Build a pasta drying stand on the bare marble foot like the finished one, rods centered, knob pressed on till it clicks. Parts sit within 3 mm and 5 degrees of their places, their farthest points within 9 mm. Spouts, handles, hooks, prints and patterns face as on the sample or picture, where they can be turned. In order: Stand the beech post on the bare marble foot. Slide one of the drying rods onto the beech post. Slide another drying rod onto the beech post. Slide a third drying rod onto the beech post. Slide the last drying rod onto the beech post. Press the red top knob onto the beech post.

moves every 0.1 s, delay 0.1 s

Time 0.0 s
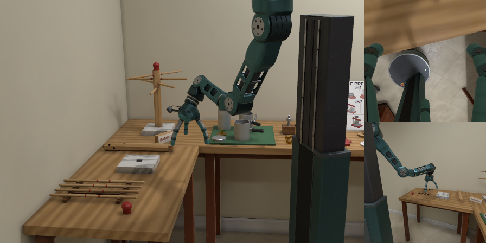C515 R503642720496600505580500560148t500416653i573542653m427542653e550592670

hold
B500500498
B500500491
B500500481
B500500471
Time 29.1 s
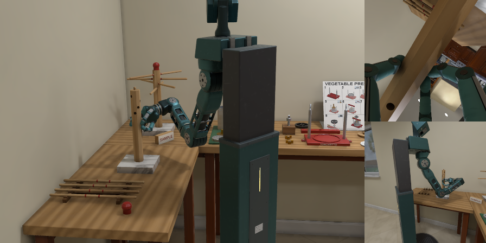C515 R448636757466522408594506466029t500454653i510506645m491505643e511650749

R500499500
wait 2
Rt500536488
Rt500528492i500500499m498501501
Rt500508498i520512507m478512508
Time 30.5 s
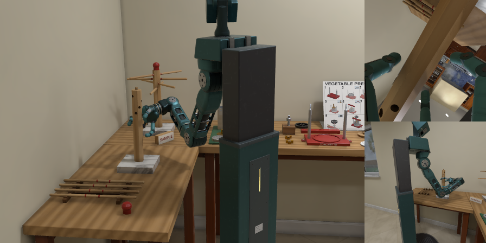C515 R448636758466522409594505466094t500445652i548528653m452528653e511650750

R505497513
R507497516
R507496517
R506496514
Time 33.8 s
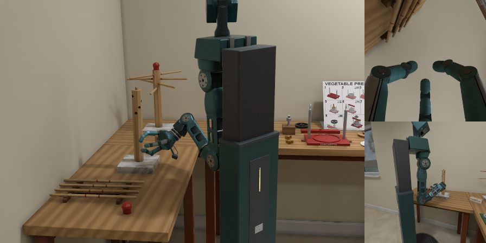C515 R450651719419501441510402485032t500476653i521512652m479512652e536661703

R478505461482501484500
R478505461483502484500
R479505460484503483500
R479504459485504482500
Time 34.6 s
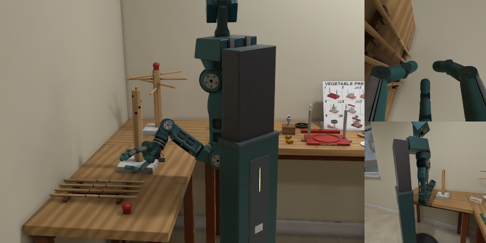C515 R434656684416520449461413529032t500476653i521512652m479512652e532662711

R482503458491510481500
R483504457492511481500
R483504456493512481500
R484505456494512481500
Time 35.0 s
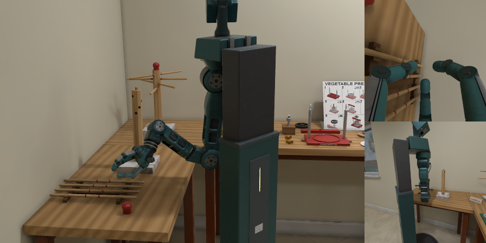C515 R428658668417537458446428543032t500476653i521512652m479512652e519661708

R485506457495513481500
R487507457496514481500
R489508456499514481500
R490509456501514481500
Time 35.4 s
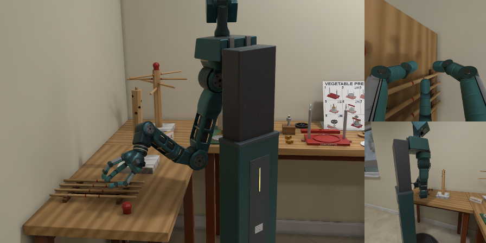C515 R423662649423557472439446559032t500476653i521512652m479512652e503656697

R490510457502514480500
R492511458504513480500
R495511460507511480500
R497510462508509480500
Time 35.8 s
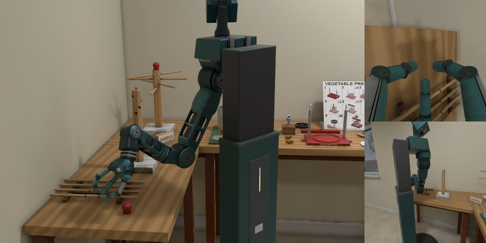C515 R420667631439578491438460568032t500476653i521512652m479512652e490645680

R498508466509507481500
R500506470509505482500
R501505476508504485500
R502504482506503488500
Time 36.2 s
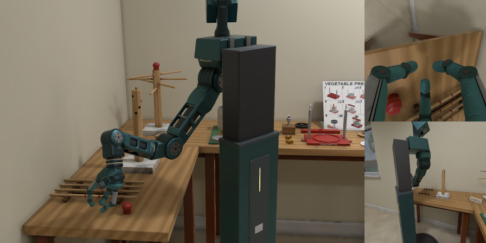C515 R420670618461592509436467569032t500476653i521512652m479512652e478627665

R503503489504501492500
R502501493502501495500
R501501497
hold
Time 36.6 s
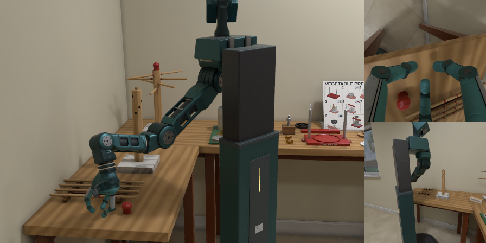C515 R422671613472595515434469569032t500476653i521512652m479512652e475618661

hold
hold
B498500498
B494500491
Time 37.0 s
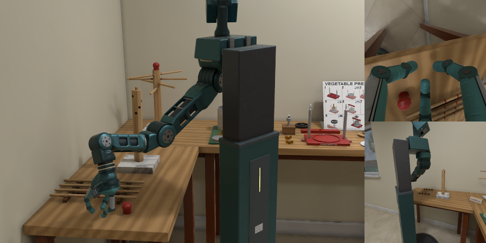C515 R422671613472595515434469569032t500476653i521512652m479512652e475618661

B488500480
B481501468
R501500500 B474501458
B468501450
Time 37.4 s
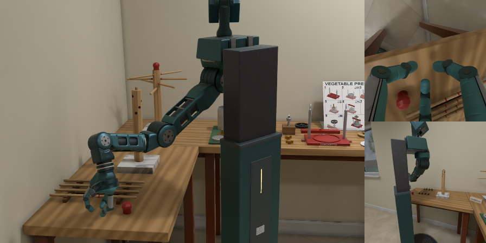C515 R420671617473595517439470573032t500476653i521512652m479512652e477618661

B464502443
R500500500 B460502434
B456503428
B452503424
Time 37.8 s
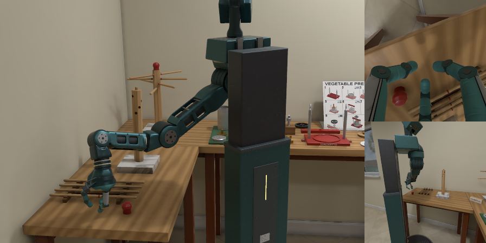C515 R417671627476595521453469583032t500476653i521512652m479512652e481618660

R500500500 B450504421
B450504419
B450504419
B450504422
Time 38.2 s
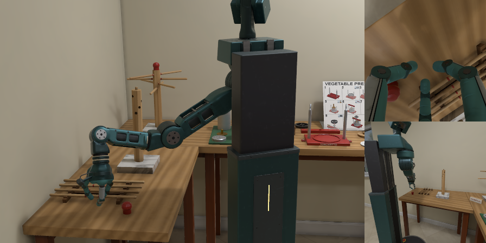C515 R416671641482595527474469592032t500476653i521512652m479512652e486618658

B451504423
B454504427
B458503433
B462503440
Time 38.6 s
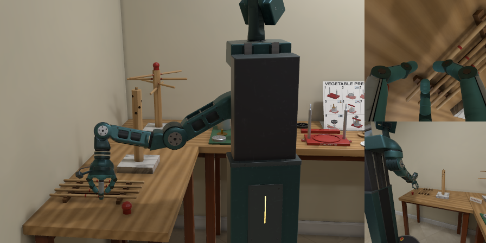C515 R418671655489595530498469595032t500476653i521512652m479512652e489619655

B466502447
B471502456
R500500499 B478501466
B484501475
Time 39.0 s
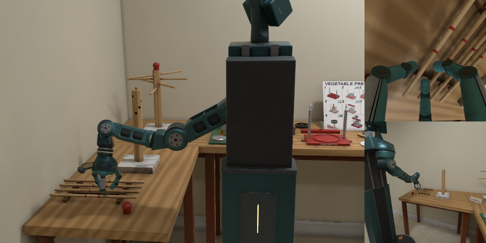C515 R420671662493595531510469595032t500476653i521512652m479512652e491619652

R500500500 B491501484
R500500501
hold
hold
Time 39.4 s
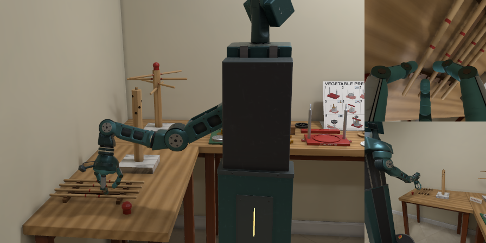C515 R421671663494595532513469594032t500476653i521512652m479512652e491618651

hold
hold
hold
R499506503 B500500500
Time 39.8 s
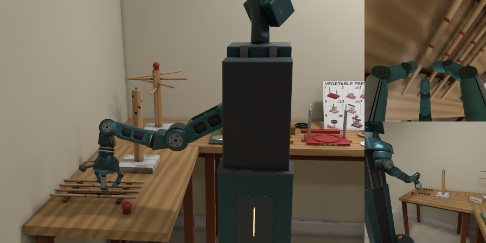C515 R421671664494595532513469594032t500476653i521512652m479512652e492618651

R498513506
R498518508
R498519507
R499516506
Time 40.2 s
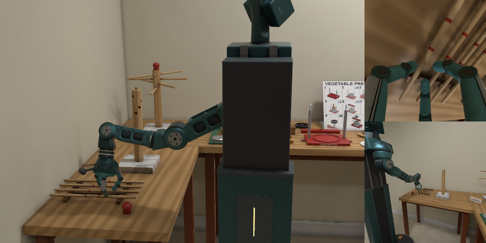C515 R420677666494595532513469594032t500476653i521512652m479512652e491616653

R499511504
R500505502
hold
R500500500
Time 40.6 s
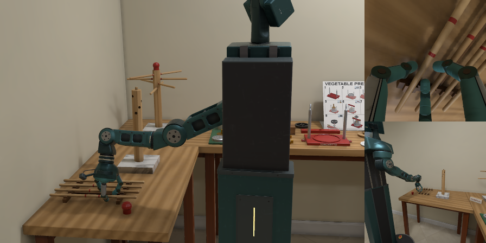C515 R420681667494595532513469594032t500476653i521512652m479512652e490615653

hold
hold
Rt500503500i498499500m502499500
Rt500505500i496498500m504498500
Rt500505500
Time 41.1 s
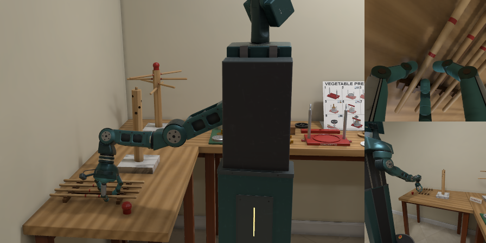C515 R420681667494595532513469594029t500477653i520511652m480512652e490615653

Rt500505500i496498500m504498500
Rt500505500i496498500m504498500
Ri496498500m504498500
Rt500505498i495497498m505497498
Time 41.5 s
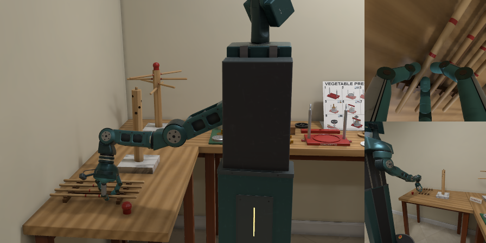C515 R420681667494595532513469594019t500483653i515509652m484509652e490615653

Rt500512493i486492491m514492491
Rt500518490i481489487m520489487
R500495500t500515492i486492491m515491491
R500489500t500518491i486492491m513493492
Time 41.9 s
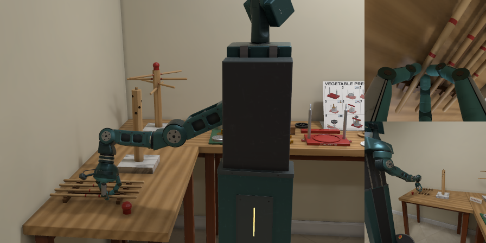C515 R420681667494595532513469594008t500483652i509505649m492505648e490615653

R500483500
R501480500
R501481500t500518491i488493492m511493493
R500483500t500518491i489494493
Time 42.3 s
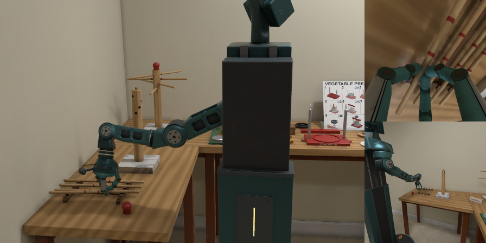C515 R420674668494595532513469594007t500483653i507504648m493504648e491616653

R500487500t500517492i490494494m510494494
R500490500i491495494m509495494
Rt500516492m508495495
Rt500515493i492496495
